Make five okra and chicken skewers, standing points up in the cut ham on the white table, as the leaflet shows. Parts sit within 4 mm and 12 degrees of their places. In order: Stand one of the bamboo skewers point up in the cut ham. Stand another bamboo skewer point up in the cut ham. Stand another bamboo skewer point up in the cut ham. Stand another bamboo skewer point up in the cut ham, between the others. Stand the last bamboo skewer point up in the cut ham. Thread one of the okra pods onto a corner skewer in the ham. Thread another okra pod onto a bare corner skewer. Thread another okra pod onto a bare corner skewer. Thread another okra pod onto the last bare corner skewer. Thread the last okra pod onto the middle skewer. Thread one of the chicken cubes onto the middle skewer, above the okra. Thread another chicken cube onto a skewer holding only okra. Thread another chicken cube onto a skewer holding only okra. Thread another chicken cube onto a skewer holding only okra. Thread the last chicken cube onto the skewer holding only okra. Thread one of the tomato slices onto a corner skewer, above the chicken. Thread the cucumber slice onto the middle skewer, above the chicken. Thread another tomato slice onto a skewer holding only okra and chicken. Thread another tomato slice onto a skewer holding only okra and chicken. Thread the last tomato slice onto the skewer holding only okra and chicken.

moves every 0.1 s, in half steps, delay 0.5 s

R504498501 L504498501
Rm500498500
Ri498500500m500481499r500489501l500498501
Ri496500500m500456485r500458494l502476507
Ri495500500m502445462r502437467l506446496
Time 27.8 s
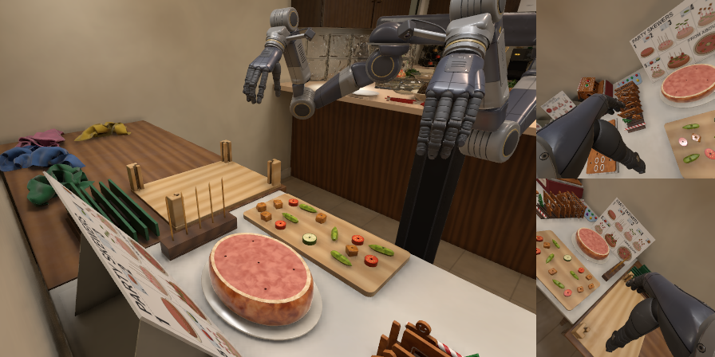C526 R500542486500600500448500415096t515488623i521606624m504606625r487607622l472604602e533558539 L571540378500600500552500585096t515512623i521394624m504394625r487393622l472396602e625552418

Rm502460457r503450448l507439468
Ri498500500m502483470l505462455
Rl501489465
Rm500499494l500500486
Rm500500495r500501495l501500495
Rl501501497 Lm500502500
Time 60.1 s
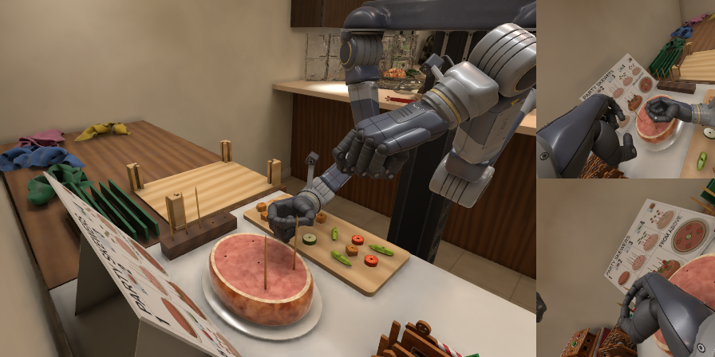C526 R514579368520483404402500479000t518538606i519552608m507545562r490542556l478542551e580583480 L538551361480597515597517515014t517473606i517432608m506456575r490460566l479461560e599566394

Rt500497500i500503500
Rt501496500i500505500
Rt500495501i499508500m500499505r500500503l501498502
Rt500498500m500499506r500499504l501498505
Rm500500506r500498507l500499504
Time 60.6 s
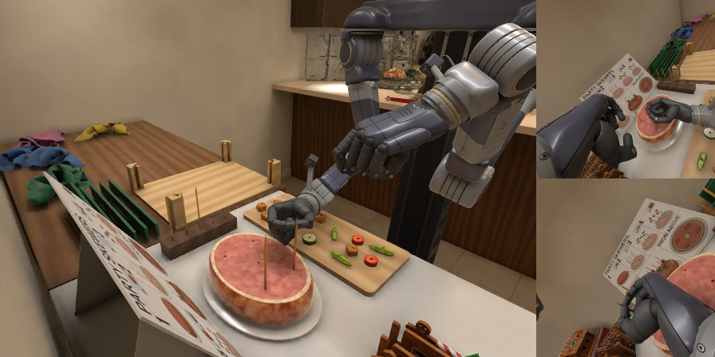C526 R514580368520483404402500479000t518538606i519552608m507545562r490542556l478542551e580583480 L538551361480597515597517515014t517473606i517432608m506456575r490460566l479461560e599566394

Rm500500506r500500504l500499503
Rm500500505r500500503l500500502
Rm499500504r500500502
Rr500500502l501500502
Rm500500501r500500502
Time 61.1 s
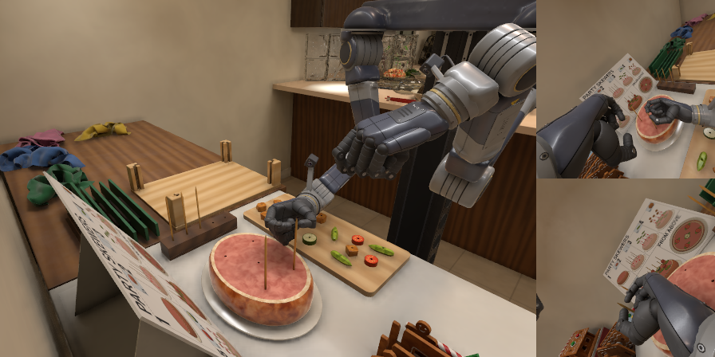C526 R514580368520483404402500479004t518533606i518561608m507544568r490541561l478540555e580583480 L538551361480597515597517515014t517473606i517432608m506456575r490460566l479461560e599566394

Rl501500502
Rr500499501
R498496512500502500500r500499501l500500501
R492488533500504500500
R478486552500512500500
R458490565502522501500e502508539
R443496571504526500500e506504530
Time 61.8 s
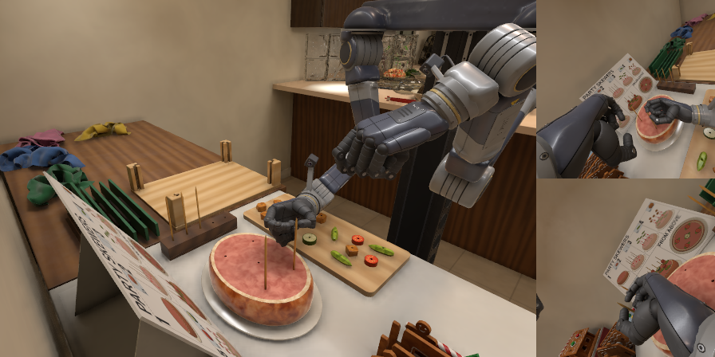C526 R514580368520483404402500479004t518533606i518561608m506544574r490541565l479539558e580583480 L538551361480597515597517515014t517473606i517432608m506456575r490460566l479461560e599566394

R433502571506530500500e515498510
R430504567506532500500
R428508565504530500500
R429510563504530500500
R427512564504532500500
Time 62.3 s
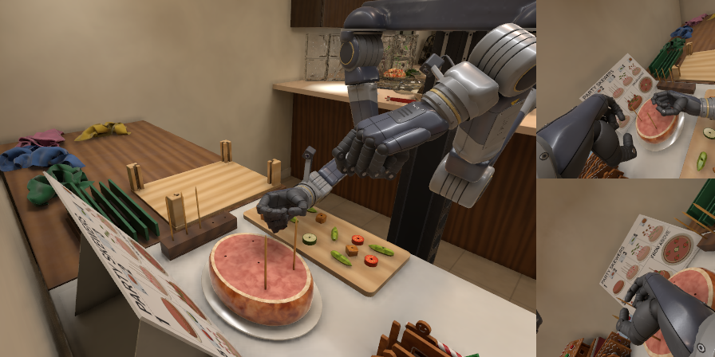C526 R508578378511484402401500489004t518533606i518561608m506544574r490540566l478539559e581585488 L538551361480597515597518515014t517473606i517432608m506456575r490460566l479461560e599566394

R427514562504532500500
R428518560505530498500
R431522559505530498500e492484448
R436524557505530498500
R447522549505524498500
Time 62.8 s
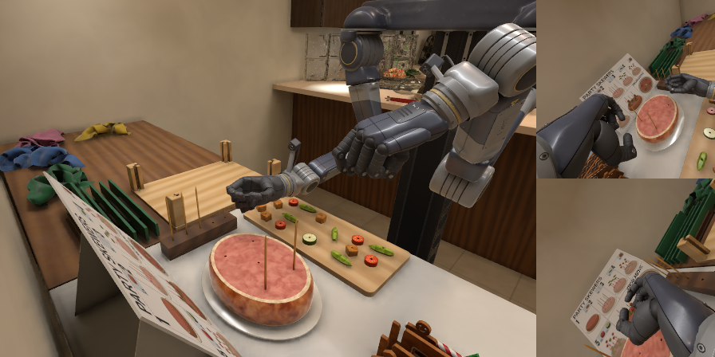C526 R487580396482490402402500518004t518533606i518561608m506544574r490540566l478539559e585584486 L538551361480597515597517515014t517473606i517432608m506456575r490460566l479461560e599566394

R463518535503518499500
R479512522501512498500
hold
hold
hold
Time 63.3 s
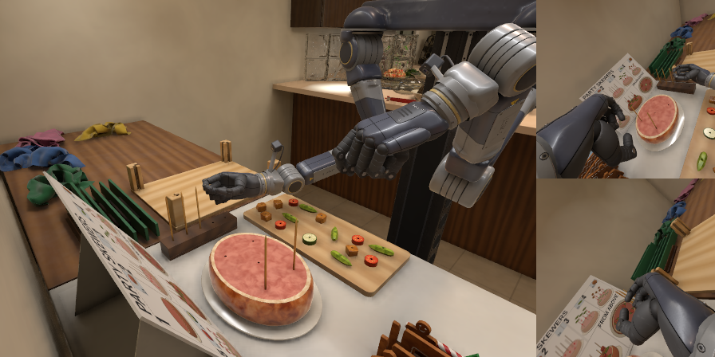C526 R465587415452495412412500548004t518533606i518561608m506544574r490540566l478539559e584579469 L538551361480597515597517515014t517473606i517432608m506456575r490460566l479461560e599566394

hold
R493494489
R485490477
R485490473
R488494476
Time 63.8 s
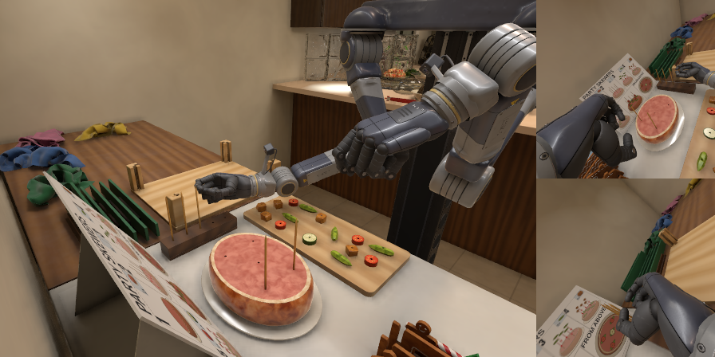C526 R460589419446497416416500554004t518533606i518561608m506544574r490540566l478539559e583577466 L538551361480597515597518515014t517473606i517432608m506456575r490460566l479461560e599566394

R494496487
hold
R501498503
hold
Rt499504501i500495500
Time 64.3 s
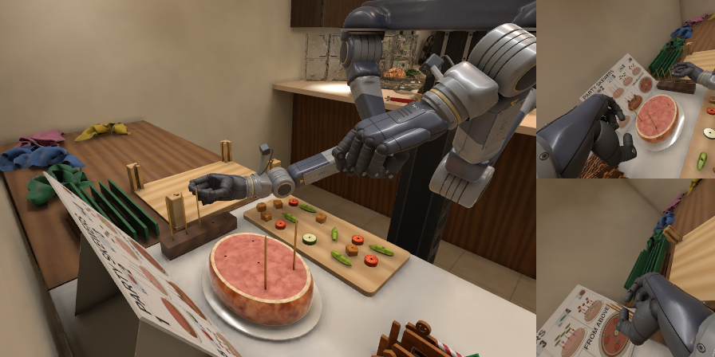C526 R457588413446497416416500554004t518533606i518561608m506544574r490540566l478539559e579575460 L538551361480597515597517515014t517473606i517432608m506456575r490460566l479461560e599566394

hold
Rt500504500i501495500
Ri501494500
hold
Rt500501500i500496499
Rt500502500
